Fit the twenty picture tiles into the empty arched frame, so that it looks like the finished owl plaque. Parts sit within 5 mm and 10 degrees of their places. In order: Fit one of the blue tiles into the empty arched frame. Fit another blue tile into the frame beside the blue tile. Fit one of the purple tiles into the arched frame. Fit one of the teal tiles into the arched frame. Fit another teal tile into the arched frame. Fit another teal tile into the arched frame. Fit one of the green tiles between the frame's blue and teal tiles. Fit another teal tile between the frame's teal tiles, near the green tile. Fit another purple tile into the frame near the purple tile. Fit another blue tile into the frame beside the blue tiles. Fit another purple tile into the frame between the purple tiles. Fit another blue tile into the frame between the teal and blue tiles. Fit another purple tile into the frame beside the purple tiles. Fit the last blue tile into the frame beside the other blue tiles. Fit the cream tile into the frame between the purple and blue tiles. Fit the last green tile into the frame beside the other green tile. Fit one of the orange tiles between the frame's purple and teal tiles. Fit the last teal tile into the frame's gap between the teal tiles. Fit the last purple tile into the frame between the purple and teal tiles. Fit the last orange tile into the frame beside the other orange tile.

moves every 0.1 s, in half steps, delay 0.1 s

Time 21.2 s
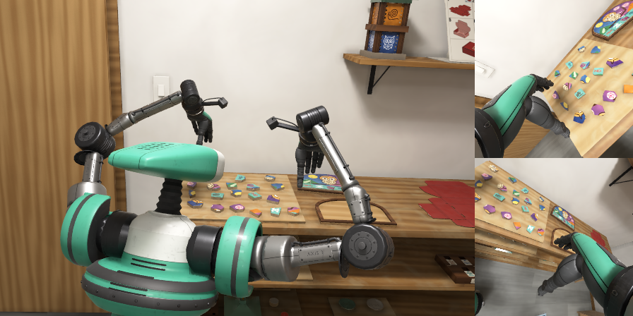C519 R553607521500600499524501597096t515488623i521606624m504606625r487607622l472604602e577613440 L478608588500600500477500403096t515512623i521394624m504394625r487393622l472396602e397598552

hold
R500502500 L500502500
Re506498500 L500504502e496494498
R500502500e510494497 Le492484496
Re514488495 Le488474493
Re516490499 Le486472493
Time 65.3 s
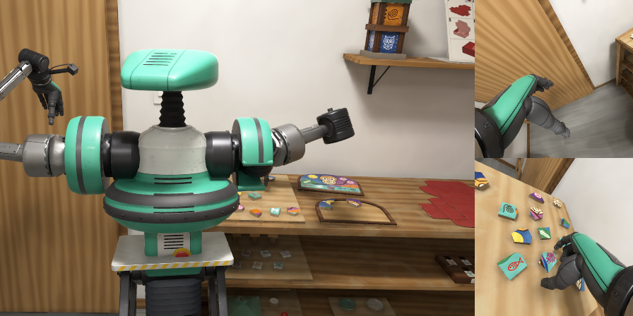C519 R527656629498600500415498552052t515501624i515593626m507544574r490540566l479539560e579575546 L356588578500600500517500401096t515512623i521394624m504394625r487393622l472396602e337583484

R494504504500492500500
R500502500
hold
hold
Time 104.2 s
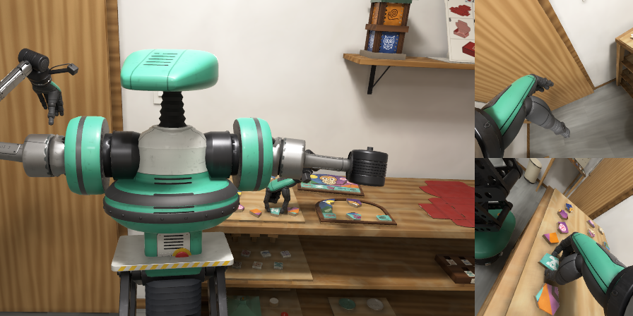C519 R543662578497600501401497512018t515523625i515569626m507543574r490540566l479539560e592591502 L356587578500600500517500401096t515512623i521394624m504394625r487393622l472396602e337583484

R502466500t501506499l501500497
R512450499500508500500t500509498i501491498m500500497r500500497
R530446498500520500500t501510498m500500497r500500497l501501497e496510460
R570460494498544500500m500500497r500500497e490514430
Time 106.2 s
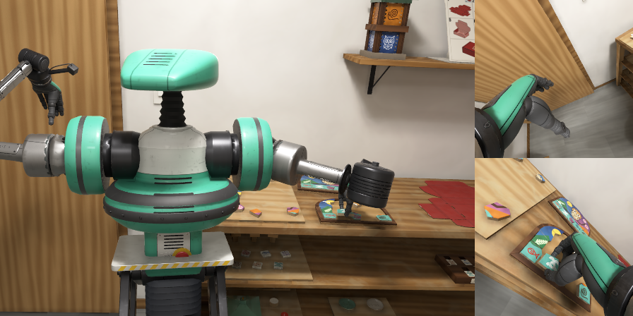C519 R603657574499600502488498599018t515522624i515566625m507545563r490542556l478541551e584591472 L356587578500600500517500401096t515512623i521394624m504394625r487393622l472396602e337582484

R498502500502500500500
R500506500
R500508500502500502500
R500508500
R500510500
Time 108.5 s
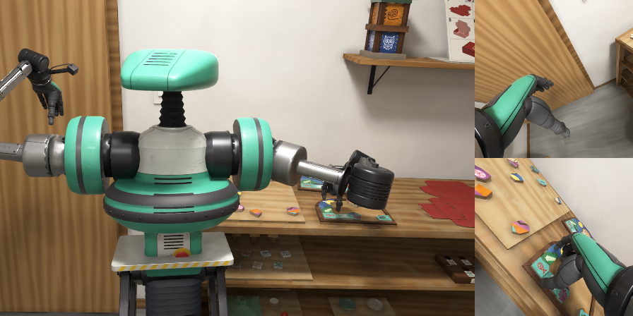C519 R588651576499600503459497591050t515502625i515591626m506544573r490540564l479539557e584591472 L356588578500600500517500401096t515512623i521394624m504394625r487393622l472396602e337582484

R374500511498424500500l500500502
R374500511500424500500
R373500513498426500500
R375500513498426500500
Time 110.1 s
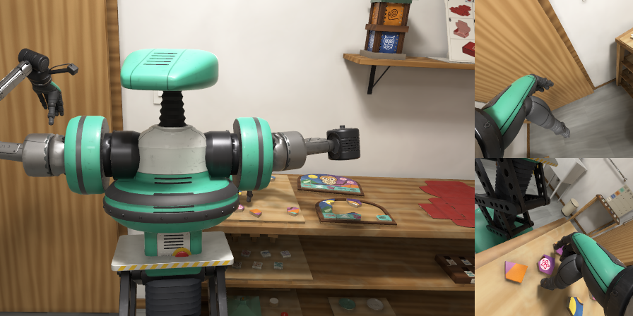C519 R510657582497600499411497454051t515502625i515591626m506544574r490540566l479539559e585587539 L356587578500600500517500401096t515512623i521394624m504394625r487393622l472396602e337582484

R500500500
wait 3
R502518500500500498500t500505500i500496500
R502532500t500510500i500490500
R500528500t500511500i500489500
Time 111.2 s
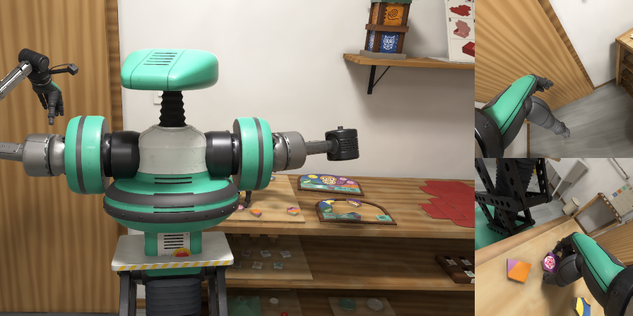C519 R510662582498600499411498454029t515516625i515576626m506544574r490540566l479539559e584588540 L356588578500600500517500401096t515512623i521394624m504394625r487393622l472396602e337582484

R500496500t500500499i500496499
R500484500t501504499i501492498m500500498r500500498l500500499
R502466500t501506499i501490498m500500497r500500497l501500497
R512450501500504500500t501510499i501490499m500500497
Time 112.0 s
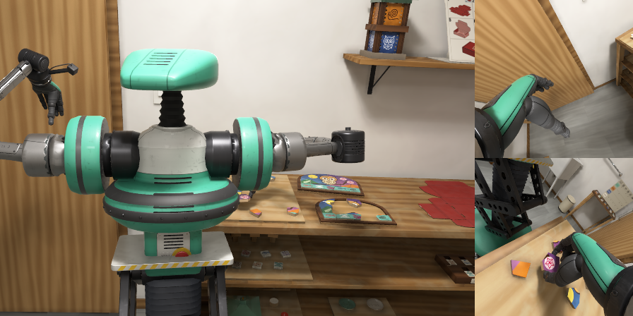C519 R517652583498600499407498463026t515517625i515572626m506544569r491540562l479540555e588587531 L356588578500600500517500401096t515512623i521394624m504394625r487393622l472396602e337582484

R635498512500552500500e517516405
R637498512500554500500m500500497r500501497l500501498e509518413
R635500512500554498500e504518424
R635498512500554498500m500500497l500501498e501512440
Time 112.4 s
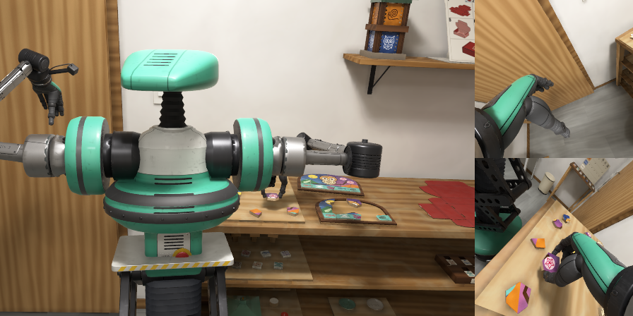C519 R544651585498600500400498498026t515517625i515572626m506544566r491540559l479540553e592590512 L356588578500600500517500401096t515512623i521394624m504394625r487393622l472396602e337583485

R635500512500552498500m500501498r499501499e499510452
R637500512500552498500e496506464
R635500512500554498500e499506474
R635498514500554500500r500501499l500501500e499502484
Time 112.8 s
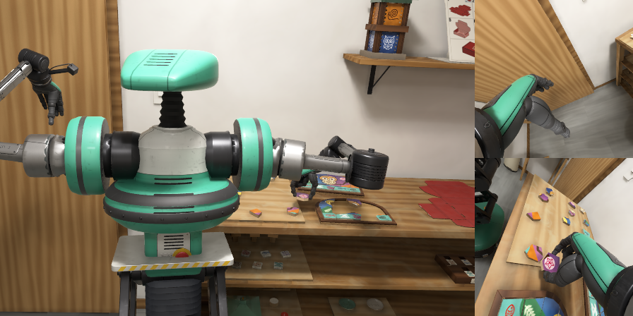C519 R571651588498600500406498535026t515517625i515572626m506545563r490541557l479541551e592592501 L356588578500600500517500401096t515512623i521394624m504394625r487393622l472396602e337583484

R635498514502554500500e500500494
R635498514502552498500e502498504
R635498512500554498500e501498514
R635502514500554498500e499496526
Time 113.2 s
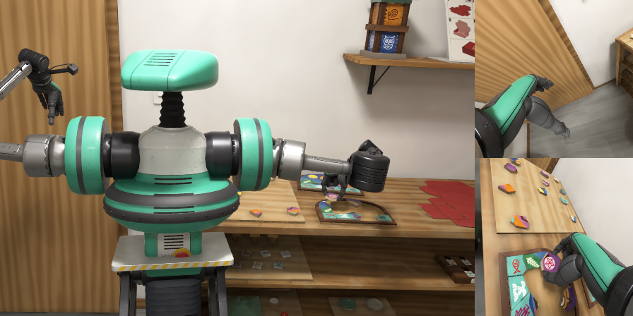C519 R599651591498600501427497568026t515517625i515572626m506545563r490542556l478542551e592592499 L356587578500600500517500401096t515512623i521394624m504394625r487393622l472396602e337583484

R633506514502552498500e500498538
R625514513502548498500
R611520512502544498500
R581522511500532498500
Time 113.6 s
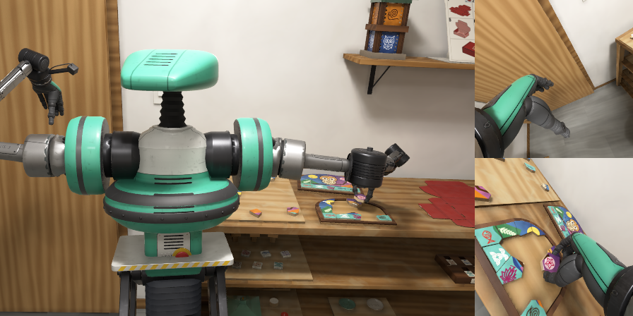C519 R626652593498600502456497590026t515517625i515572626m506545563r490542556l478542551e592592506 L356587578500600500517500401096t515512623i521394624m504394625r487393622l472396602e337582484

R553518511500520498500
R525512509500510498500
R508508504
R502504500
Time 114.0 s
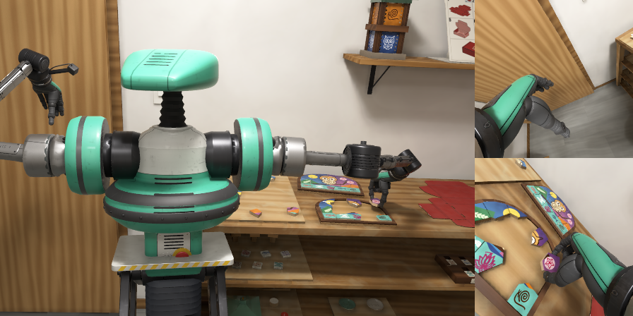C519 R638656595498600502472497596026t515517625i515572626m506545563r490542556l478542551e592591515 L356588578500600500517500401096t515512623i521394624m504394625r487393622l472396602e337583484

R500502500500500498500
hold
hold
R500498500
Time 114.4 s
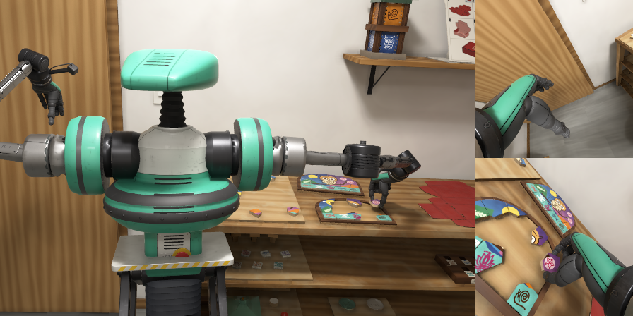C519 R639657595499600502472498596026t515517625i515572626m506545563r490542556l478542551e592591515 L356587578500600500517500401096t515512623i521394624m504394625r487393622l472396602e337583484

hold
hold
R498504502500500498500
R498512506500500496500
R498520504500500496500
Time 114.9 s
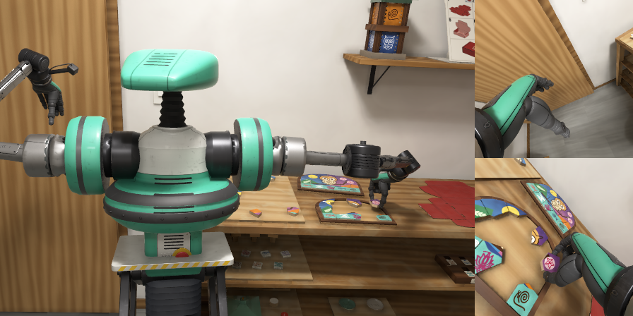C519 R639658595500600502472498596026t515517625i515572626m506545563r490542556l478542551e592591515 L356587578500600500517500401096t515512623i521394624m504394625r487393622l472396602e337583484

R500524502
R502520500
R504510500
R504502498
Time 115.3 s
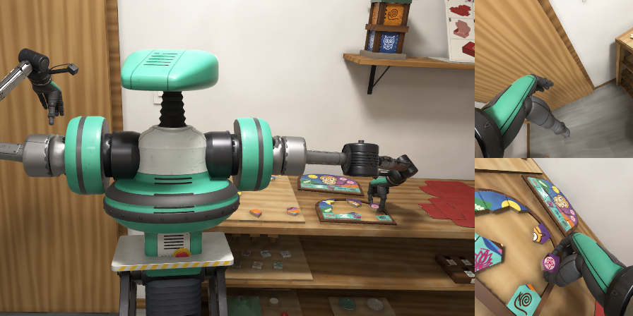C519 R639662596501600502472498596026t515517625i515572626m506545563r490542556l478542551e592591516 L356587578500600500517500401096t515512623i521394624m504394625r487393622l472396602e337583484

hold
hold
hold
R500500502t500505499i501496499
R500502500t499500500i500499500
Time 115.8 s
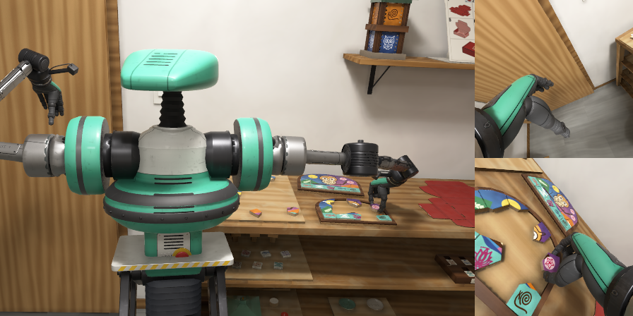C519 R639662596501600502472498596026t515517625i515572626m506545563r490542556l478542551e592591517 L356587578500600500517500401096t515512623i521394624m504394625r487393622l472396602e337583484

Rt500499500i500501500
Rt500498500i500502500
R500498500t500498500i500502500
R500494500t500497500i500503500
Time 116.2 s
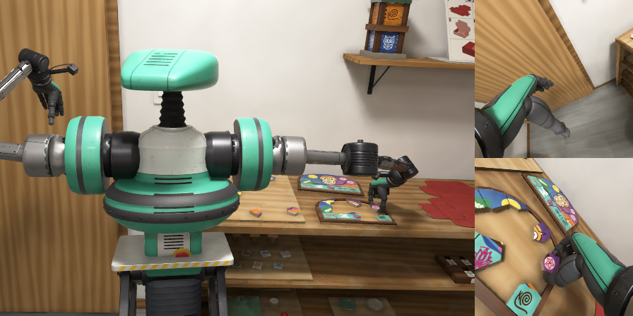C519 R639662596501600502472498596029t515515625i515574626m506545563r490542556l478542551e591591517 L356587578500600500517500401096t515512623i521394624m504394625r487393622l472396602e337583484

R500480500t500493500i500509500m500499504r500500503l501498502
R498466500500498500500t500488500i500514500m500499506r500499504l500499503
R486454503500492500500t500489500i500514500m500500506r500497505l501498506
R468448506500484500500t500494500m500500506r500499505l500499505
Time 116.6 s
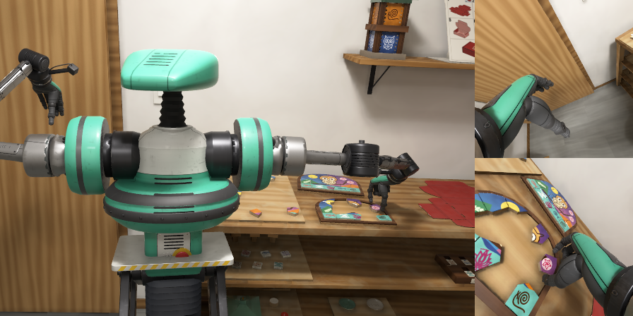C519 R639659596501600502472498596040t515508625i515583626m506544566r490542559l479541553e592591515 L356587578500600500517500401096t515512623i521394624m504394625r487393622l472396602e337583484

R431460512498466500500m500500505r500500504l500500503
R395480516498446500500m500499504r500501503l500500502
R371494521498434500500r500500502
R363500522498430500500m500500501r500500502
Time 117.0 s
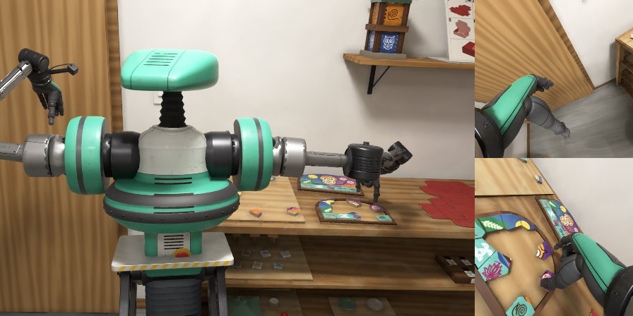C519 R626651598502600502451499587051t515502625i515591626m506544573r490541564l478540558e592590511 L356587578500600500517500401096t515512623i521394624m504394625r487393622l472396602e337583484

R361500524498430502500l500500501
R361500522496430502500r500500501
R359500524496428502500
R359502524498428502500
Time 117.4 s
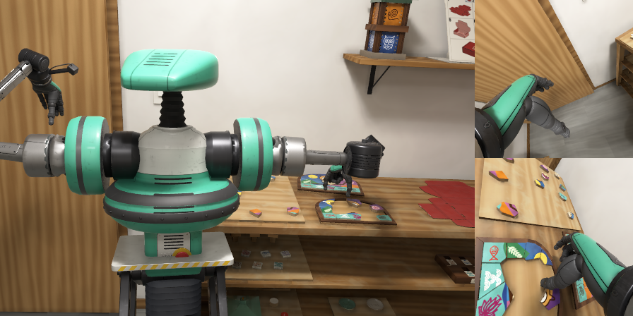C519 R599651602501600501416500554050t515502625i515591626m506544574r490541566l478540559e592589515 L356587578500600500517500401096t515512623i521394624m504394625r487393622l472396602e337583484

R359500524498428502500l501499500
R361500522498430502500
R361500522498430502500e473482586
R363500520498430502500e463478590
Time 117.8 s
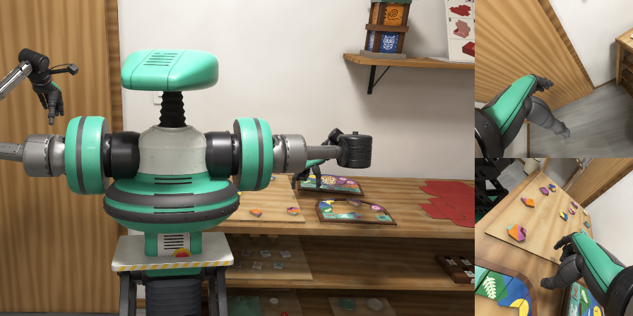C519 R570651607501600501400501506050t515502625i515591626m506544574r490540566l479539559e589587528 L356587578500600500517500401096t515512623i521394624m504394625r487393622l472396602e337583484

R363498524498430502500e450478599
R363502522498430502500e440486600
R361504522498430504500e427492598
R365508522498432502500e415498595
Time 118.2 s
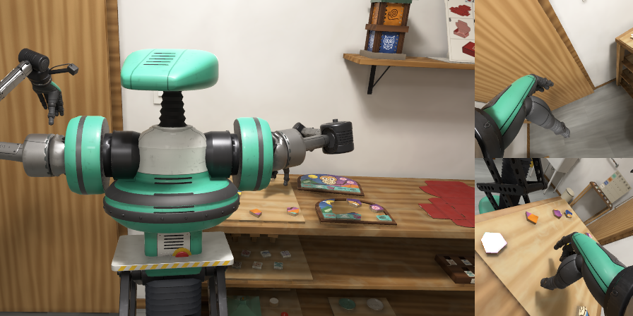C519 R542651611500600499410499457050t515502625i515591626m506544574r490540566l479539559e579583548 L356587578500600500517500401096t515512623i521394624m504394625r487393622l472396602e337582484

R373514519500436502500e409502587
R389520516500444502500e408508575
R419520513500458502500e427508550
R446518509500474502500
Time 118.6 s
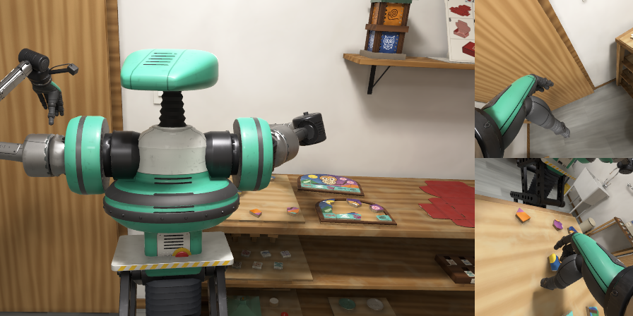C519 R516654615499600498438498421050t515502625i515591626m506544574r490540566l479539559e561584566 L356588578500600500517500401096t515512623i521394624m504394625r487393622l472396602e337582484

R476514503500488502500
R492510500
R500504500502500500500
hold
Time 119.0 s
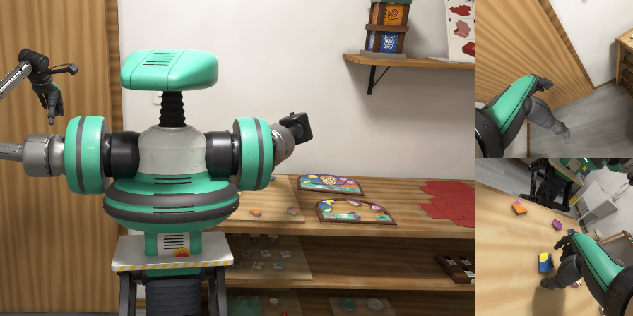C519 R509657616498600497449497414050t515502625i515591626m506544574r490540566l479539559e553585570 L356588578500600500517500401096t515512623i521394624m504394625r487393622l472396602e337582484

hold
hold
hold
R500516498t500504500i500496500
R500532496498502500500t500510500i500490500
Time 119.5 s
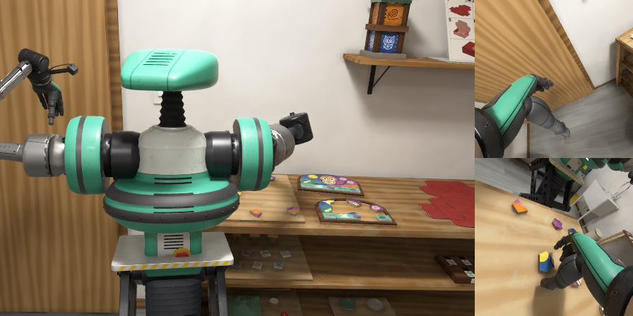C519 R509657616498600498449498414050t515502625i515591626m506544574r490540566l479539559e554585570 L356588578500600500517500401096t515512623i521394624m504394625r487393622l472396602e337582484

R500530498t500510500i500489500
R502512500t500510500i500489500
R500502500t500509500i500489500
Rt500509500i500489500
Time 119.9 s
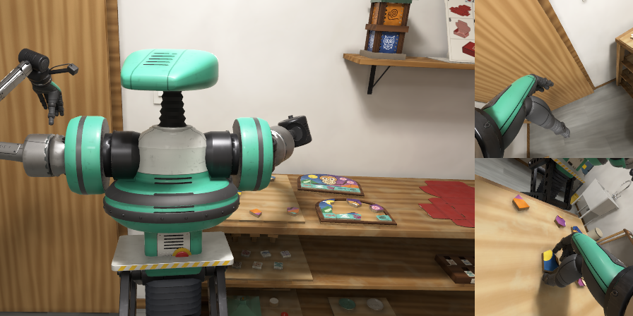C519 R509662615498600497448497415032t515514625i515578626m506544574r490540566l479539559e553588570 L356588578500600500517500401096t515512623i521394624m504394625r487393622l472396602e337582484

Rt500509500i500494500
R500496500t500500499i500497499
R500484500t501504499i501493498m500500498r500500498l500501499
R502466500t501506499i501490498m500500497r500500497l500500497
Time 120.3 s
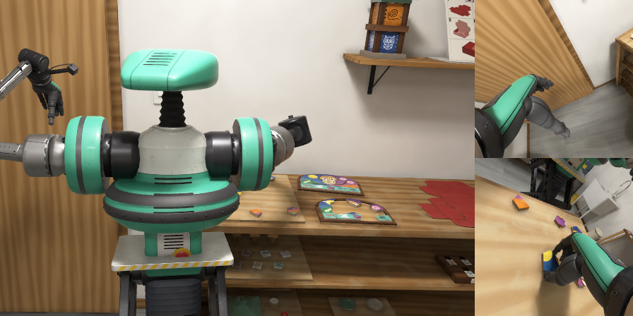C519 R509662615498600497448497415027t515517625i515574626m506544574r490540566l479539559e553588570 L356588578500600500517500401096t515512623i521394624m504394625r487393622l472396602e337582484

R510450497500508500500t501508499i501492499m500500497
R522446495500520498500t501510499i501492499m500500497r500500497l501500497e535470478
R545460489500542498500i501491499m500500497r500500497e560474461
R569478484500562498500m500500497r500500497l501501498e584484435
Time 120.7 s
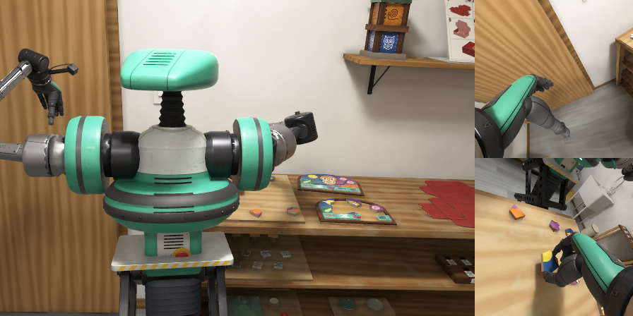C519 R512652615499600498440498420026t515517625i516572625m506544570r490540562l479539556e557584568 L356588578500600500517500401096t515512623i521394624m504394625r487393622l472396602e337582484

R587494481500576500500m500500497r500500497l500500498e596500418
R591496481500582500500e593506405
R593500479500582498500m500500497r500501497l500500498e582510399
R591498479500582498500e572512392
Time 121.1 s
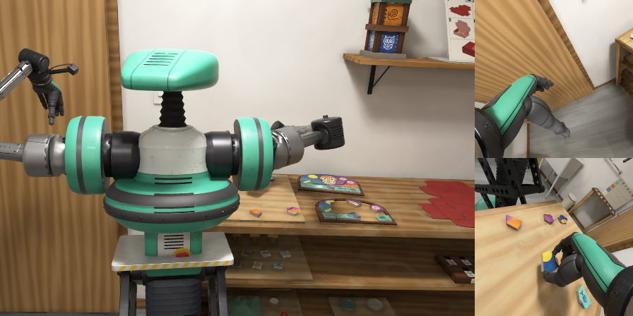C519 R529651611499600498407498462026t515517625i516572626m506544567r491540559l479539554e575582552 L356588578500600500517500401096t515512623i521394624m504394625r487393622l472396602e337582484

R589498479500582500500i500491498m500500497l500501498
R589498479500582500500m500501498r499501498
R591500481502582498500
R591498481502582498500
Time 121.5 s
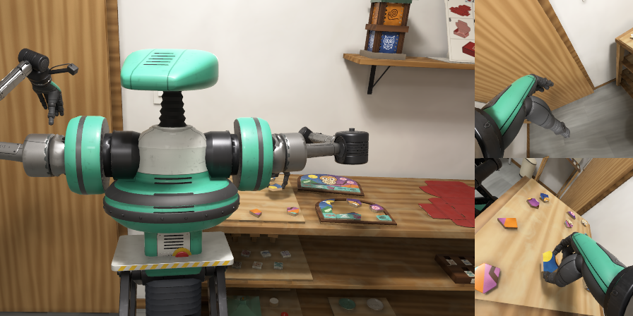C519 R547651607499600499402499520026t515517625i515572625m506544563r490541557l479540551e588586530 L356587578500600500517500401096t515512623i521394624m504394625r487393622l472396602e337582484

R591498479500582500500r500502499l500501500
R589498479500582500500e507528403
R589500479500584498500e501526410
R589498481502584498500
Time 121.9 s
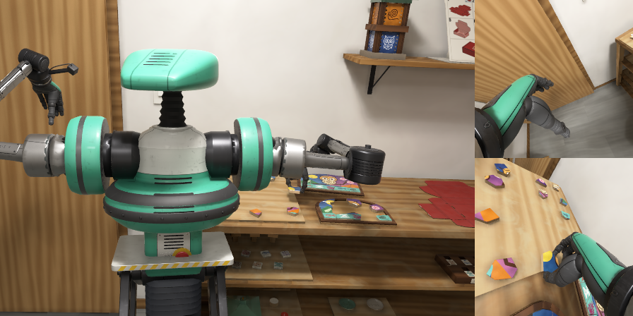C519 R566651603499600500430500571026t515517625i514572625m506545563r490543556l478541551e592591509 L356588578500600500517500401096t515512623i521394624m504394625r487393622l472396602e337582484

R589498481502582500500
R589500481502582500500
R589504479500582500500e493498454
R587508481500580500500e494498466
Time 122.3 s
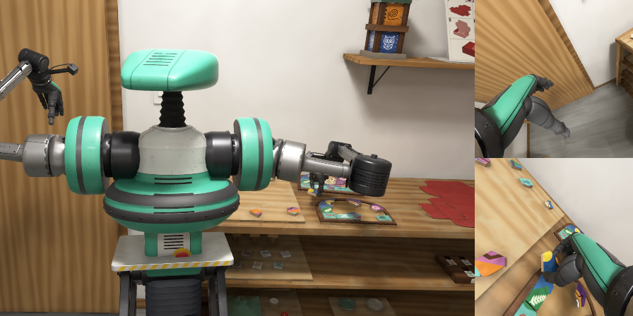C519 R585651600500600501481499598026t515517625i514572625m506545563r490543556l478541551e591593494 L356587578500600500517500401096t515512623i521394624m504394625r487393622l472396602e337583484

R581514483502576500500t500509498e495502476
R573520484502568500500
R553522487500550500500
R534518494500532498500
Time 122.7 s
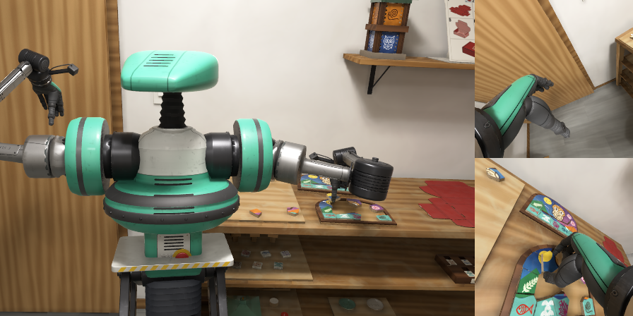C519 R601654596500600502532498595027t515517624i514572625m506545563r490543556l478541551e590593488 L356588578500600500517500401096t515512623i521394624m504394625r487393622l472396602e337583485

R518516497500516498500
R506510498
R500504500498502500500
R498502500
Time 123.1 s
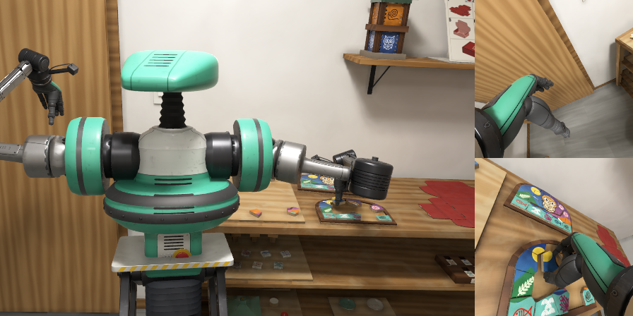C519 R604657595501600502541498591027t515517624i514572625m506545563r490543556l478541551e590593489 L356587578500600500517500401096t515512623i521394624m504394625r487393622l472396602e337583485

hold
Rt499509499i502491498
hold
hold
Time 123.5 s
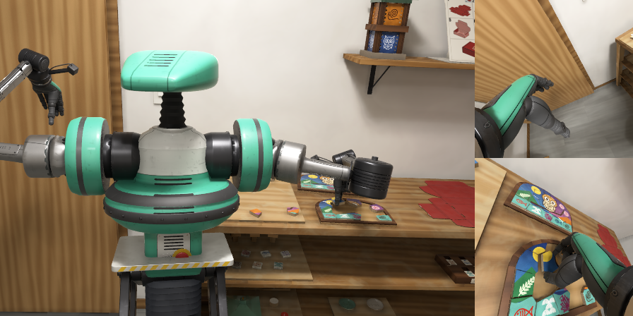C519 R604657595501600501542499591027t514517624i515572625m506545563r490543556l478541551e590593489 L356587578500600500517500401096t515512623i521394624m504394625r487393622l472396602e337583485

hold
R502504500504498502500
R502510502506498504500
R502520502506498504500
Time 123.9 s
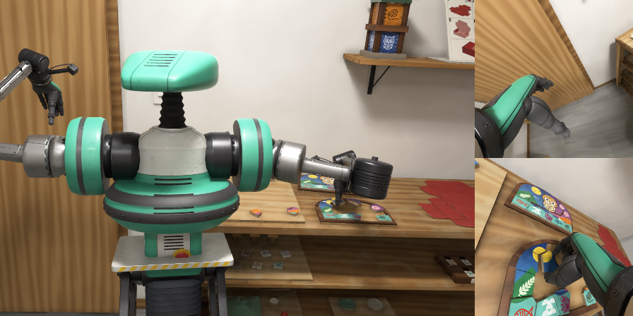C519 R604658595500600503541498591027t513516624i516571625m506545563r490543556l478541551e590593489 L356588578500600500517500401096t515512623i521394624m504394625r487393622l472396602e337583485

R498524502
R496520500t502510499
R496510502
hold
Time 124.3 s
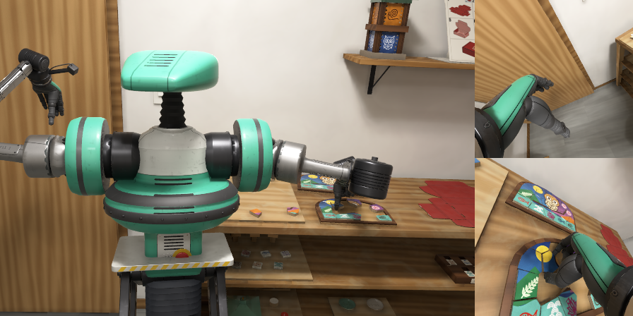C519 R604662596499600504541496591027t514516624i516571625m506545563r490543556l478541551e590593489 L356587578500600500517500401096t515512623i521394624m504394625r487393622l472396602e337583485

hold
hold
R500500500t500505500i500496500
Rt499500500i500499500
Rt500499500i500501500
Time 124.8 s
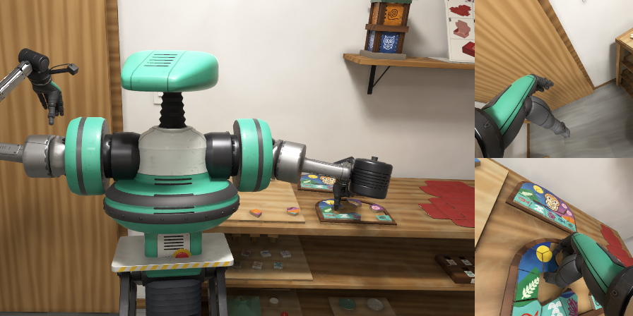C519 R604662596499600505541496591027t514516624i515572626m506545563r490543556l478541551e591593490 L356587578500600500517500401096t515512623i521394624m504394625r487393622l472396602e337583485

R498500500t500498500i500501500
R498498500t500498500i500502500
R500494500t500497500i500503500
R500480500t501493500i500510500m500499504r500498504l500500502
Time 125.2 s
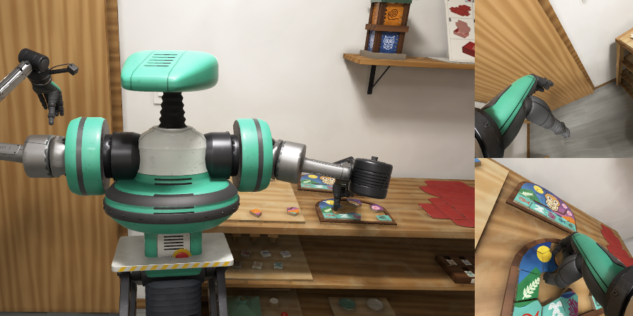C519 R604662596499600505541496591031t514514624i515574626m506545563r490543556l478541551e591593490 L356587578500600500517500401096t515512623i521394624m504394625r487393622l472396602e337583485

R498466500t501492500i500512500m500499507r500499503l500499503e497506490
R488454503500502500500t501495500m500498507r500498507l501498506
R468448508500506500500m500500506r500499504
R431462516498514500500m500500504r500500504l500500503
